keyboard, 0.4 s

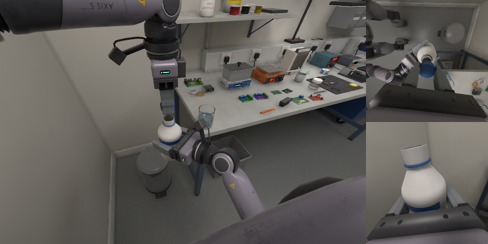R -60 359 320, -82 16 56, 56 -1 83, 76. L -41 220 309, 0 100 0, -15 0 99, 36. Camera 1321, 0 68 74, 100 0 0

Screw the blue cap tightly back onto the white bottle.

R> x10 L> f11 s1 q4 x10
